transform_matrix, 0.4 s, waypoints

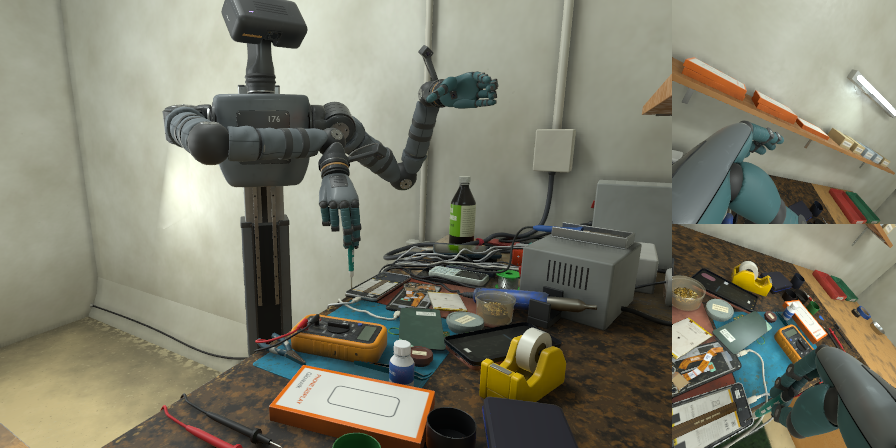R 353 152 119, 4 5 -100, 99 -11 4, 2, tips 14 37 124, 24 55 126, 6 54 125, -10 41 60, -21 41 54. L 321 388 411, 79 -56 -24, -61 -76 -23, 96, tips 15 12 123, 21 -106 124, 4 -106 125, -13 -107 122, -28 -104 102. Camera 1174 -46 342, -96 20 -22, 20 98 -1
right matrix: 0.109 0.993 0.042 0.353 0.992 -0.111 0.054 0.152 0.058 0.036 -0.998 0.119; gripper: 0.002; thumb: 0.014 0.037 0.124; index: 0.024 0.055 0.126; middle: 0.006 0.054 0.125; ring: -0.010 0.041 0.060; little: -0.021 0.041 0.054
left matrix: 0.056 -0.612 0.789 0.321 -0.328 -0.758 -0.564 0.388 0.943 -0.227 -0.243 0.411; gripper: 0.096; thumb: 0.015 0.012 0.123; index: 0.021 -0.106 0.124; middle: 0.004 -0.106 0.125; ring: -0.013 -0.107 0.122; little: -0.028 -0.104 0.102

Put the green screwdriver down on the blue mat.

right matrix: 0.110 0.993 0.038 0.354 0.992 -0.112 0.053 0.152 0.056 0.032 -0.998 0.128; gripper: 0.000; thumb: 0.016 0.044 0.122; index: 0.022 0.050 0.124; middle: 0.006 0.051 0.124; ring: -0.010 0.041 0.059
left matrix: 0.055 -0.612 0.789 0.322 -0.328 -0.757 -0.564 0.388 0.943 -0.228 -0.243 0.411
